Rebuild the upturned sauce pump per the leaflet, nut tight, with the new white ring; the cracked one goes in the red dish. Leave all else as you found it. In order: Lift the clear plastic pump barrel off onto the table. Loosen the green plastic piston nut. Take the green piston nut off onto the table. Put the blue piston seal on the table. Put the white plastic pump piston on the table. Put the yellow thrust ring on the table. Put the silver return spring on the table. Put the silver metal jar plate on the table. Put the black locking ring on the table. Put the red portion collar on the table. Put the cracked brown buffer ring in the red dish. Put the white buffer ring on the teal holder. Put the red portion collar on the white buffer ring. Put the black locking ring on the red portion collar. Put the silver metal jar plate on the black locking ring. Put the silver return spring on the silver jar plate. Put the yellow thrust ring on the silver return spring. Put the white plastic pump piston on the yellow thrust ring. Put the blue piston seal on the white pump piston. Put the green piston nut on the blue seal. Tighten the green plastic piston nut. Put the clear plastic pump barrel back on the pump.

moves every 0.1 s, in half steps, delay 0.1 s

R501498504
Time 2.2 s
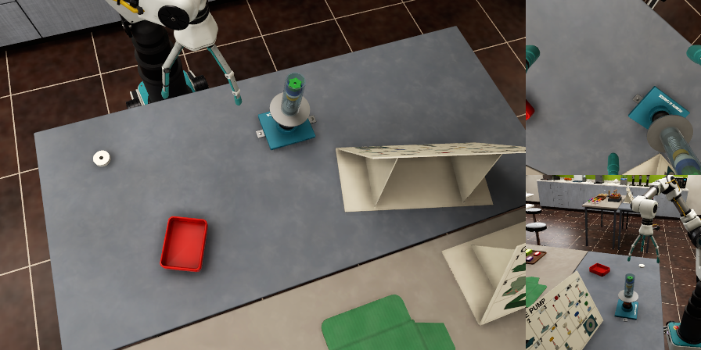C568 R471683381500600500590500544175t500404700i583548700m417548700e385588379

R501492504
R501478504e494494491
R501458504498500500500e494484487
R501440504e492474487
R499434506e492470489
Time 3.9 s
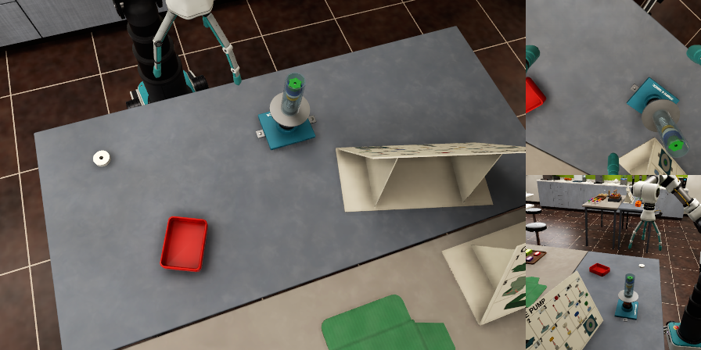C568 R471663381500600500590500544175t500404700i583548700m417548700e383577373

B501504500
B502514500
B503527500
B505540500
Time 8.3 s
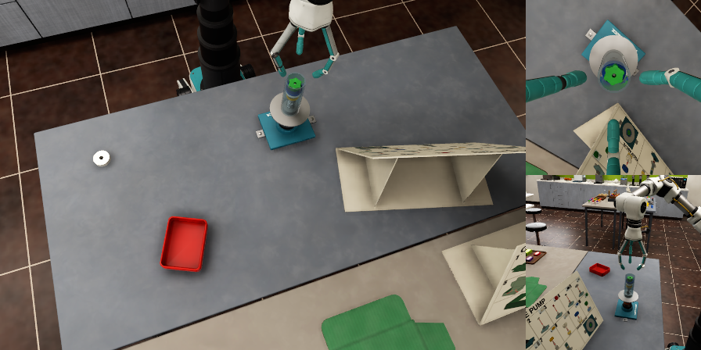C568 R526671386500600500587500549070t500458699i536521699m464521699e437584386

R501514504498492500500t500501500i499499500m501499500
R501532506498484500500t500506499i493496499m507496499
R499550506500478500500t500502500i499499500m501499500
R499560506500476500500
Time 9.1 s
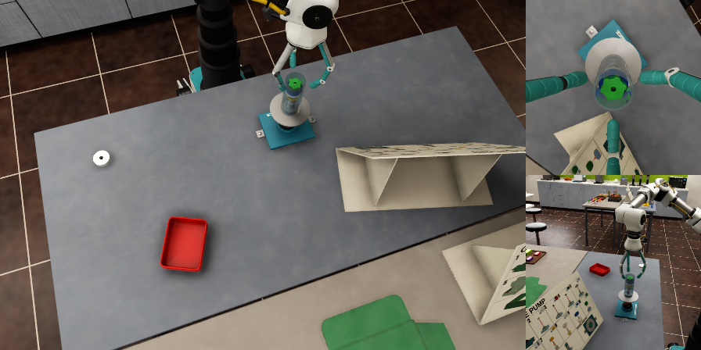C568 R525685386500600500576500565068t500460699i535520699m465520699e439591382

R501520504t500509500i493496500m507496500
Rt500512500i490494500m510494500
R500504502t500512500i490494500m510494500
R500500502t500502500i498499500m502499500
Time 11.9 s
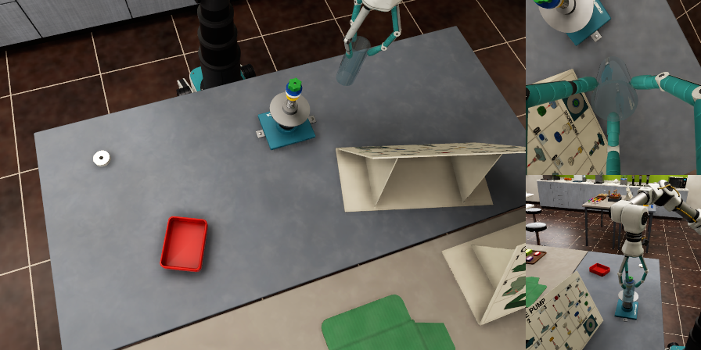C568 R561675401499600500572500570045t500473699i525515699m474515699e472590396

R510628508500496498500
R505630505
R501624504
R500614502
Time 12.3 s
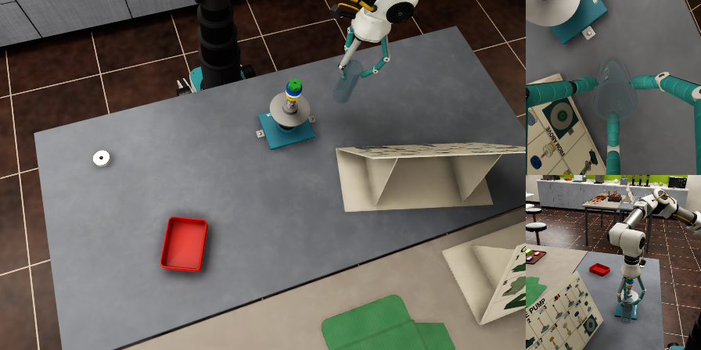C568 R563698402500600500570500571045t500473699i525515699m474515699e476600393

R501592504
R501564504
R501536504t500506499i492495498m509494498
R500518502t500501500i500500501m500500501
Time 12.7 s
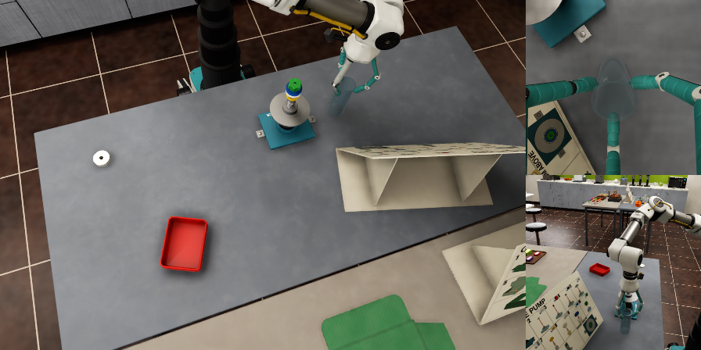C568 R563713402500600500570500571045t500473699i525515699m474515699e479609391

Rt500499500i501500500m499500500
Rt500498500i501501500m499501500
Ri502501499m498501499
R500500502498498500500t500498500
Rt500491500i507504500m493504500
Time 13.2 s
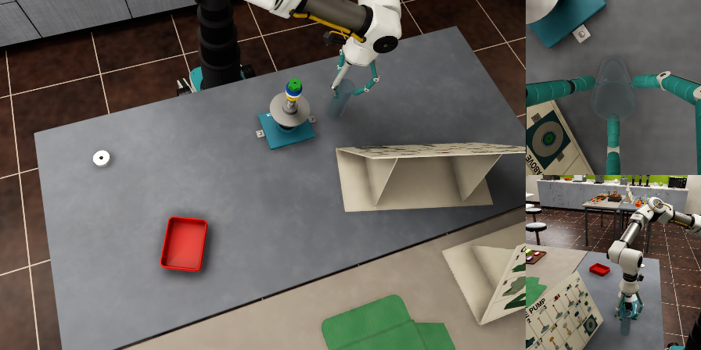C568 R563715402500600500570500571050t500470699i527516699m472516700e480610390

R501498504t500491500i507504500
R501498504500500500500
R501496504i502501500
R500478502t500499500
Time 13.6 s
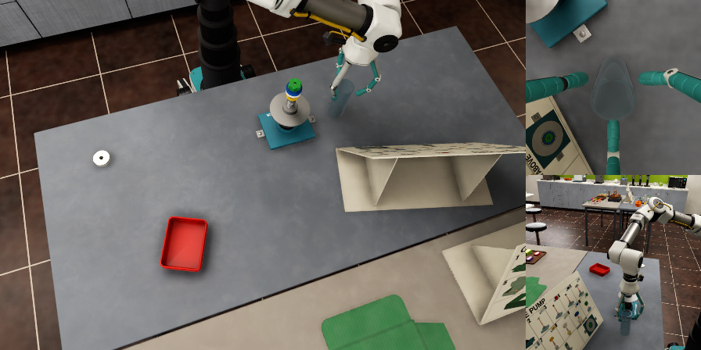C568 R563715402500600500569500572066t500461699i534520699m466520700e480610391

R500452502
R498414502
R494386501t500500501i499499500m501499500
R483370497500498500500t500504500i496498500m504497500
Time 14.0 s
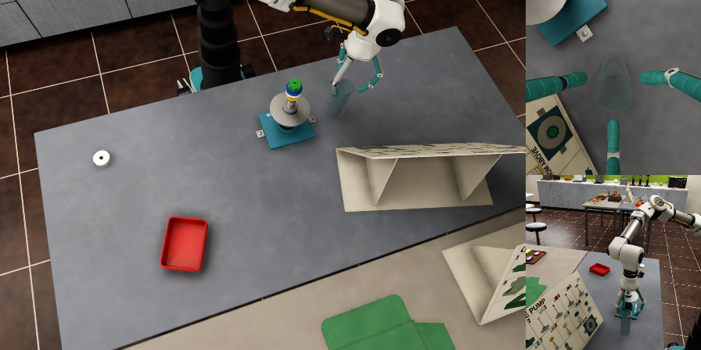C568 R563708402500600500570500572067t500460699i535520699m465520700e478606391

R468366489500496500500t500505500i496498500
R441380478500496500500t500505500i496498500m505498500
R415402468500494500500t500501500i499499500m501500500
R393434458500494502500t500505499i493496499m507496498e394456474
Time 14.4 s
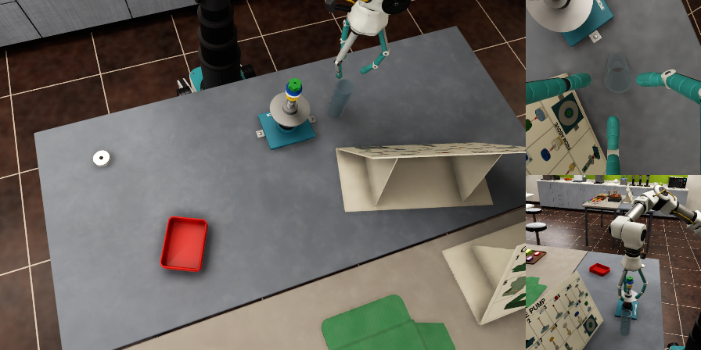C568 R556684399501600500568500573057t500465699i530518699m470517700e465593390

R380460454500494502500t500502500i498498500m502499500
R378484452500494502500t500504499i495497499m505497499
R385500455500494502500t500499501i502501501m498501501
R409524465
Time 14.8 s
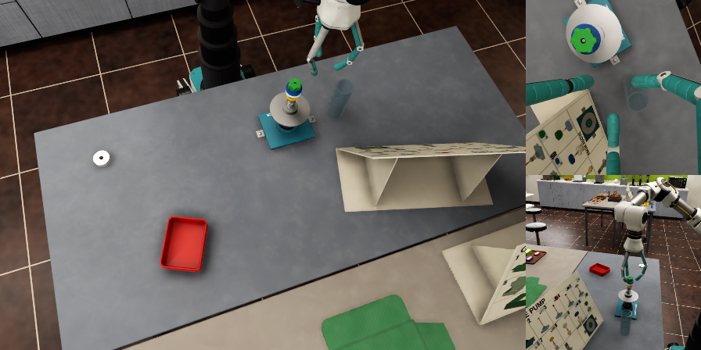C568 R538678392501600500566500575049t500468699i527515699m474515699e450588386

R441550478
R472560491500498502500
R492554499t500501500i499499500m501499500
R500536502t500507500i494496500m506497500
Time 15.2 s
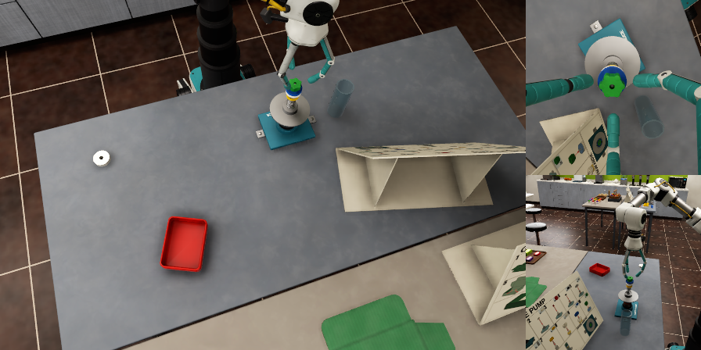C568 R525685386500600500564500577052t500467700i528516700m472516699e439591382

R501520504t500512500i489494500m510494500
Rt500512500i489494500m510494500
Rt500512500i489494500m510494500
Rt500504499i495497499m505497499
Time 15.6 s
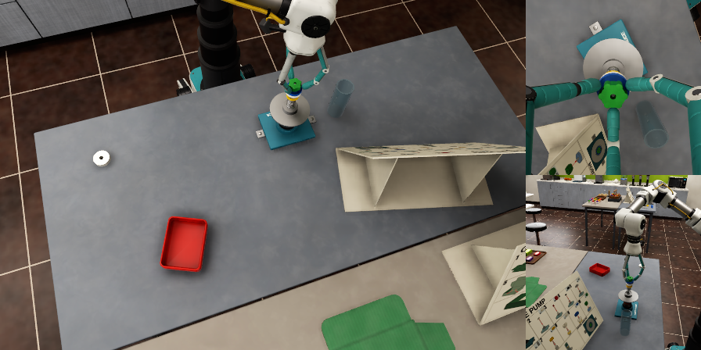C568 R525690386500600500564500577029t500479700i518510700m481511699e439593381

Rt500507497i490494496m509495496
Rt500509496i488493494m512493495
Ri488493495m511494496
R501496504500488500500t500511497i486492495m514493495
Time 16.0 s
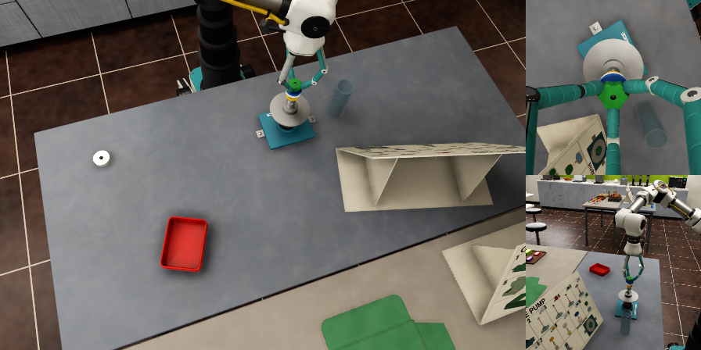C568 R525690386500600500564500577022t500483699i516509699m485509699e439593381

R501496504500448500500t500512496i484491494m515492494
R500496502500408500500i484490494m516492494
R500496502500380500500e495532483
R500496502500370500500m517493494
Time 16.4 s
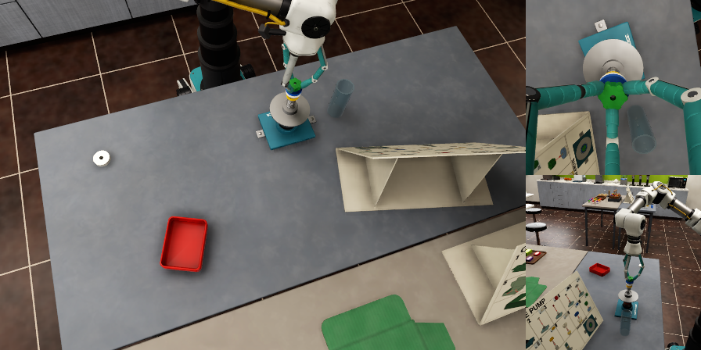C568 R525690386500600500543500590022t500483699i515509699m484508699e439595379

R503496504498368500500
R501496504498368500500
R501496504500368500500
R501496504500368500500e496530487
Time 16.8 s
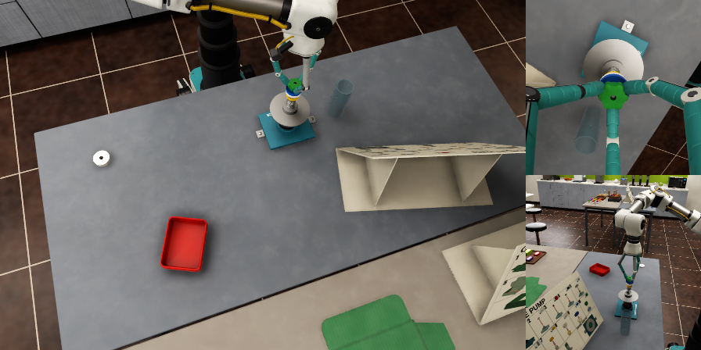C568 R525690386500600500468500595022t500483698i515509699m484508699e438601377

R501496504500368500500
R501496504500366500500
R501496504500366500500
R501496504500366500500t500513496i483488493m519492493e496524490
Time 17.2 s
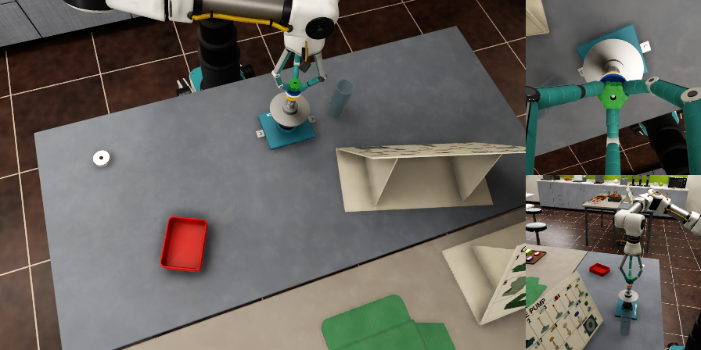C568 R525690386500600500410500544022t500483699i515509699m484508699e438606374

R501496504500368500500t500514495i481487492m521491492
R501496504498368500500
R501496504500368498500
R499496504500368498500i480488492m521491492
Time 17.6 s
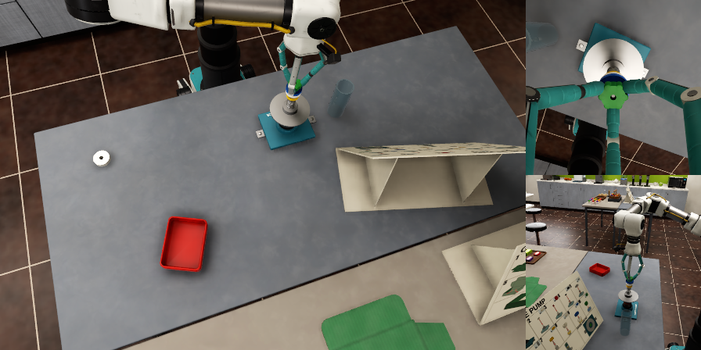C568 R525690386500600500405500468021t500483698i515508699m485508699e438610373

R500496502500368500500e497524492
R500496502500368500500
R501496504500366500500t500515495i479488491
R500496502500366500500e497518494
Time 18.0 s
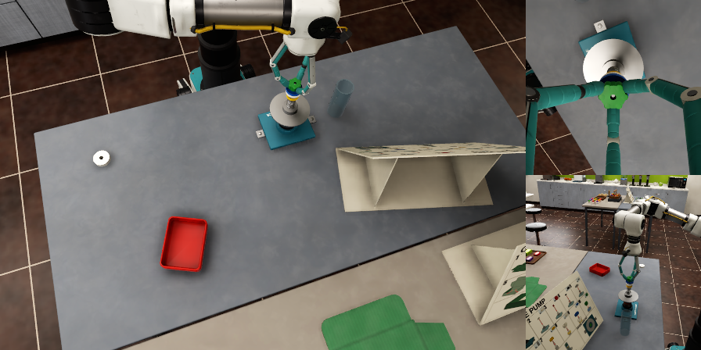C568 R525690386500600500456500410021t500483698i515508699m485508699e438614372

R500496502500366500500
R501496504498368500500i478487491m522490491
R501496504500368500500t500517495i477487490m523489490
R500496502500368500500
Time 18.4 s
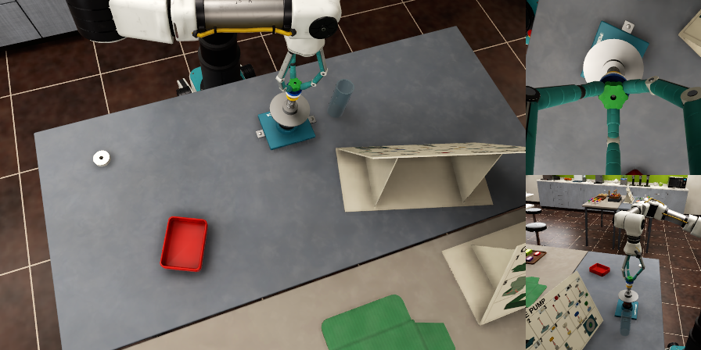C568 R525690386500600500533500405021t500483698i515508699m485509699e438618371

R500496502500368500500e497514496
R500496502500380500500
R500496502498420500500
R500496502498460500500
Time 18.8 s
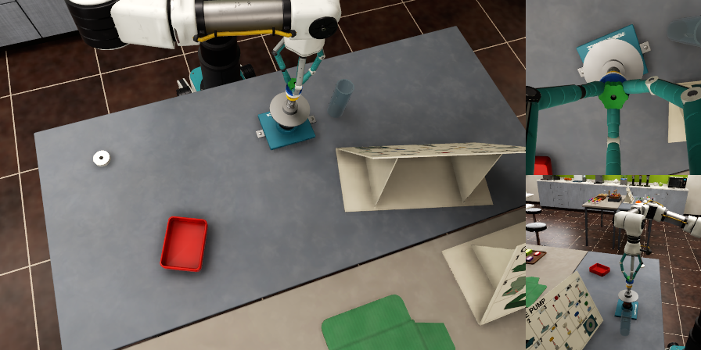C568 R525690386500600500592500461021t500484698i515509699m485509699e438621370

hold
hold
hold
Rt500514495i479488491m521490491
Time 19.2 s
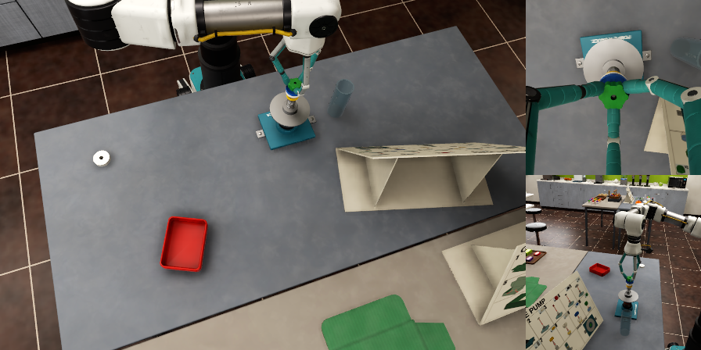C568 R525690386500600500596500471022t500483698i516509699m485509699e438621370

Rt500506498i490495497m510495497
R500496502500502500500t500499500i500500501m499500500
R500496502500510500500i501500500
R501496504500546500500t500499500i501501500m499501500
R503498504500588500500t500498500i501501499m498501500
R503498504500618500500t500496500i502502499m496501500
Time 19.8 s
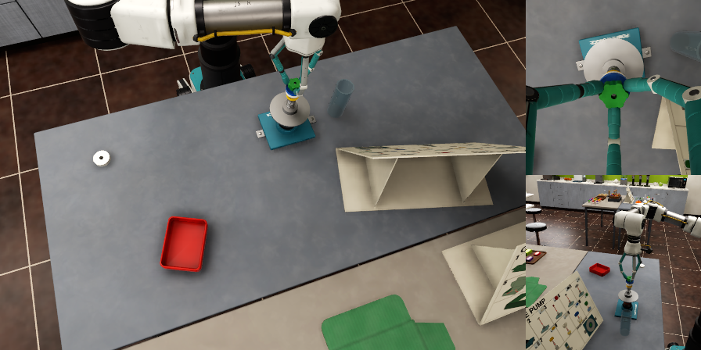C568 R525689386500600500590500457026t500481699i518510700m484511699e438620370

R503498504500632500500t500491500i507505499m491503500e501484504
R501498504500634500500t500491500i507505500m491504500
R501498504500636500500t500494500i504503500m495503500
R501498504500636500500t500499500m500501500
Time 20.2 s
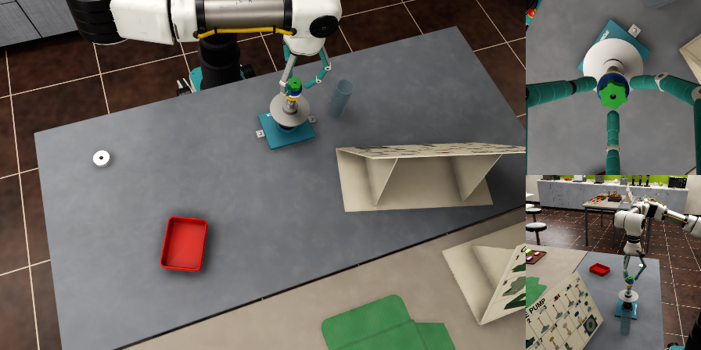C568 R525689386500600500535500406046t500471699i525514699m475514699e438618371

R500498502500636500500t500502500e492482503
R500498502500634500500i499499500m501499500
R501498504500634500500
R501498504500634500500e493478505
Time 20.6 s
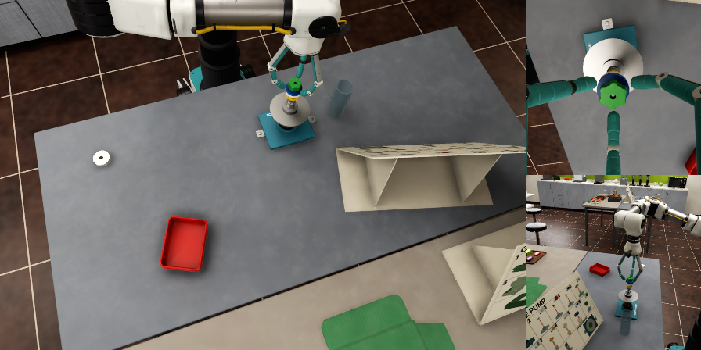C568 R525689386500600500457500410044t500472699i525514699m475514699e438615371

R501498504500636500500
R501498504500636500500
R501498504500636500500
R503498504500634500500e497474509
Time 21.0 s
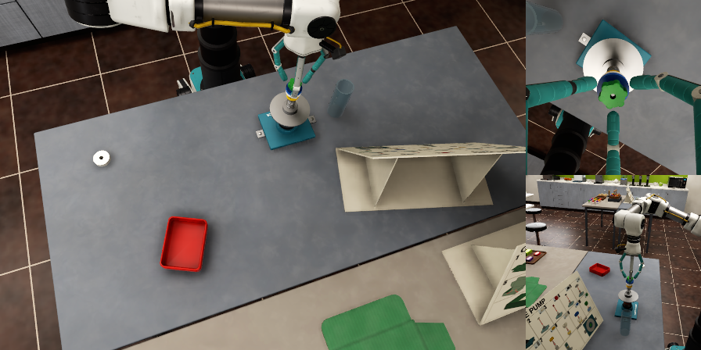C568 R525689386500600501405500468044t500472699i524514699m475514699e438611373

R502498502498634500500
R502498502498634500500
R500498502500636500500
R500498502500636500500
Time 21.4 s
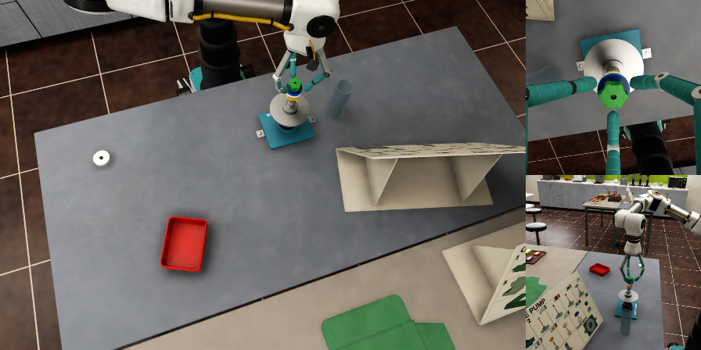C568 R525689386500600500411500546044t500472699i524514699m475514699e438606374

R500496502500636500500e500472512
R501498504500634500500
R501498504500634500500
R501498504500636500500
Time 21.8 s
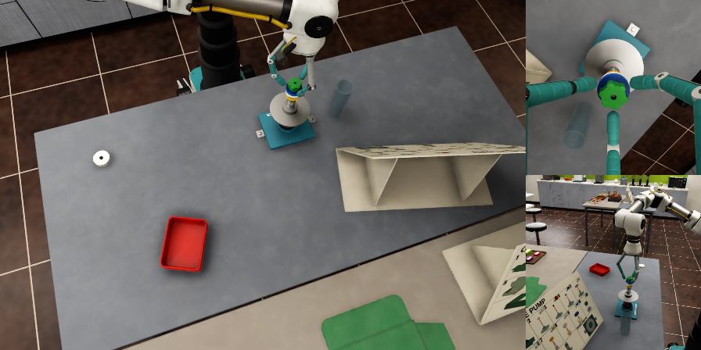C568 R525689386500600500471500596044t500472699i524514699m475514699e438601376

R500498502500636500500e503466518
R503498504500636500500
R503498504500628500500t500501500i498499500m502499500
R501498504500592500500t500507500i494497500m507496500
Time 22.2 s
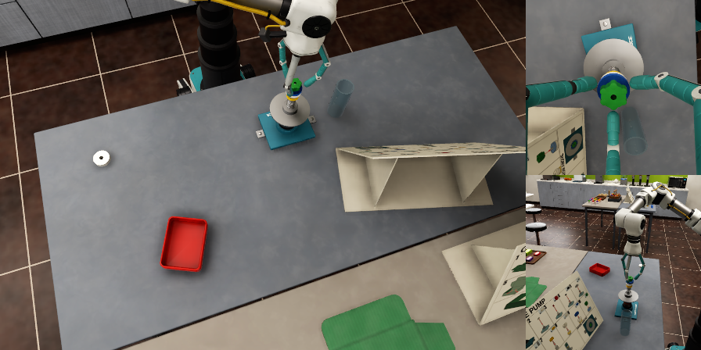C568 R525689386500600500549500587043t500472699i524514699m475514699e439595379

R500498502500550500500t500511500i491495500m510494500
Rt500511500i491495500m510494500
R500498502500498500500t500501500i498499500m502499500
R501498504500456500500t500504498i494496497m507497497
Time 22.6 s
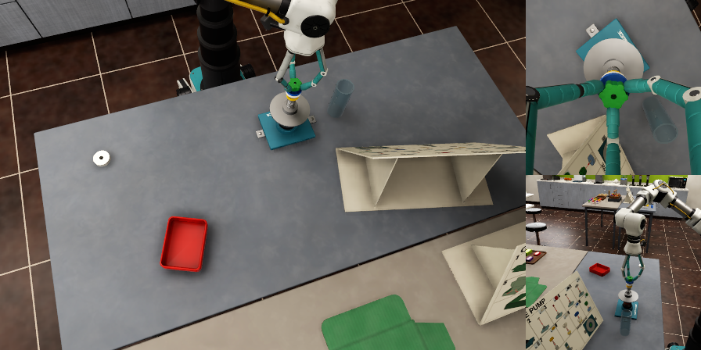C568 R525689386500600500573500568025t500481700i517510700m484509700e439592381

R501498504500412500500t500509496i487492494m513494494
R500498502500380500500i488492496e493532481
R500498502500368500500t500506498i493494498m509496497
R501496504498366500500
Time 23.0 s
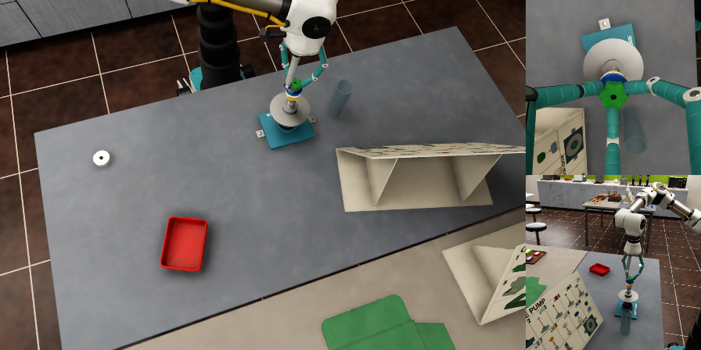C568 R525689386500600500532500595023t500482698i515510698m485508698e439596379

R501496504498364500500
R500496502500364500500i493494497
R500498502500364500500e493532485
R500498502500364500500
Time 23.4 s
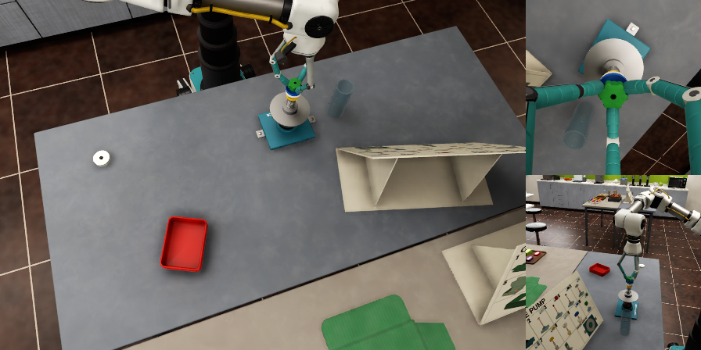C568 R525689386500600500454500589023t500481698i515509698m485508699e438602376

R500496502498364500500
R500496502500364500500
R500496502500364500500
R500498502500364500500t500507498i493493497m510496496e496524490
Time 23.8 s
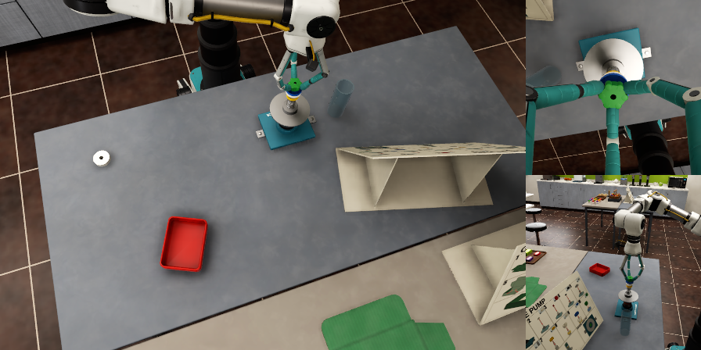C568 R525689386500600500404500528023t500481698i515509698m484508699e438607374

R500496502500364498500
R501496504500364500500i493492497m511496496
R500498502500364500500t500509497i491491496m513495495
R502498502500364500500t500506498i494494497m509497497
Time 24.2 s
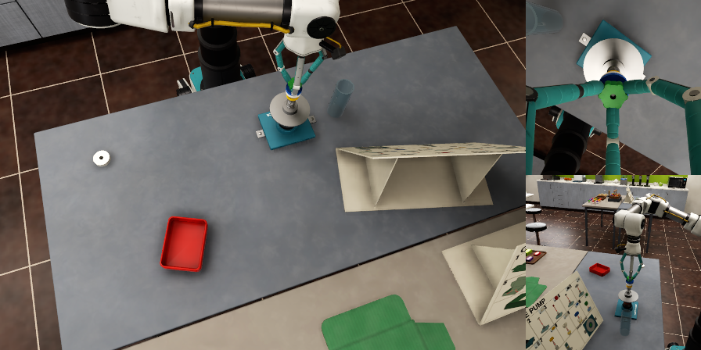C568 R525689386500600500413500450023t500481698i516508698m485508698e437611373

R502496502500364500500e499520494
R503496504500364500500i494494498m508496498
R503496504500364500500t500508498i492493497m510495497
R501496504500364500500t500510497i490492496m512494496
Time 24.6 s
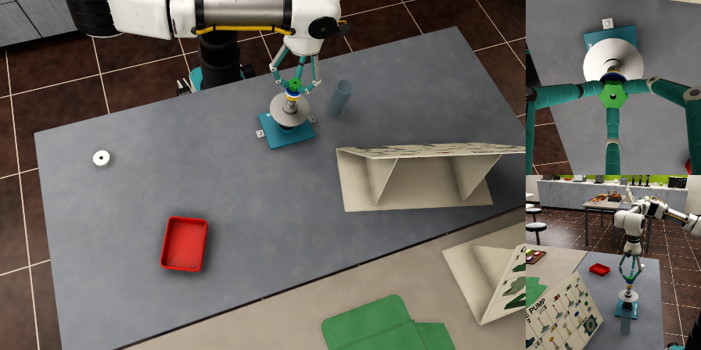C568 R525689386500600500476500403023t500481698i516509698m485508698e438615371

R501498504500364498500t500508498i492493497m510495497
R501496504500364500500t500506499i493494498m508496498e497520494
R501496504500364500500
R503498504500364500500m507496497
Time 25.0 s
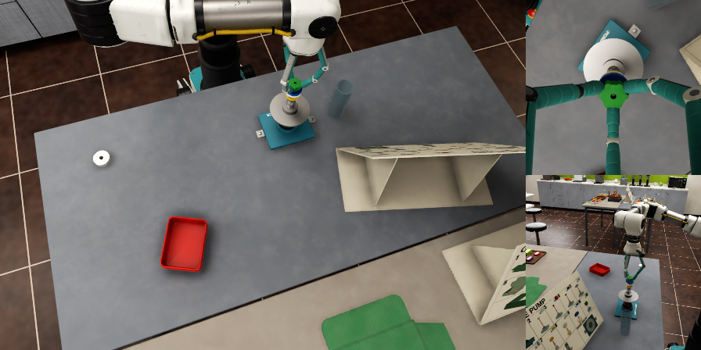C568 R525689386500600500554500416023t500481698i516509698m485508699e438619370

R501498504500370500500e502514498
R501498504498408500500t500507498i493493497m509495497
R501498504498452500500
hold
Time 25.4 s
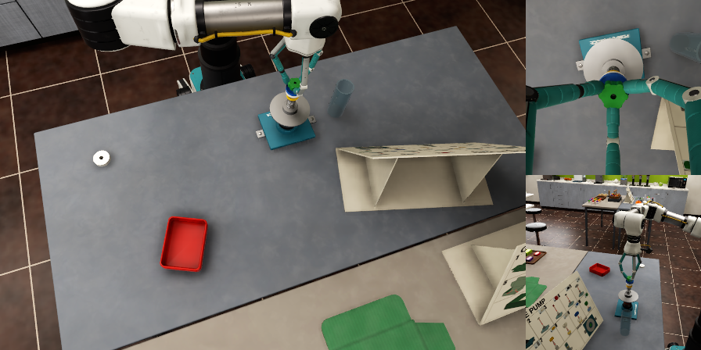C568 R525689386500600500595500467023t500481698i516509698m485508698e438621370

R501498504500496500500
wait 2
Rt500503499i497496499m504498499
Rt500499500i500500501m501500500
R501498504500502500500i501500500m499500500
R501498504500510500500t500499500i501501500m499501500
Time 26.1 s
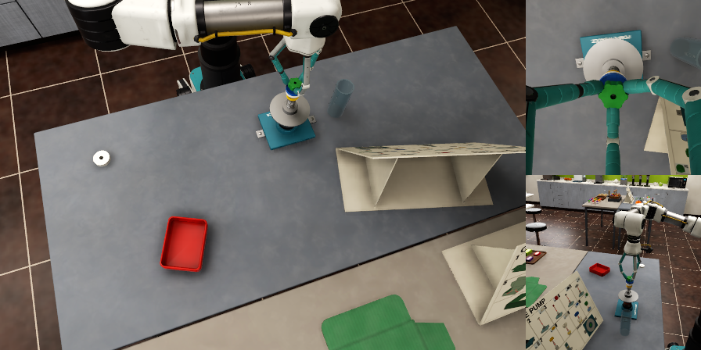C568 R525689386500600500596500471025t500480699i516509699m484509699e438621370

R501498504500548500500t500498500i502501500m498501500
R500498502500588500500t500497500i503501500m498501500
R500498502500620500500t500494500i506503500m492504500
R500498502500632500500t500494501m492504500e494484503
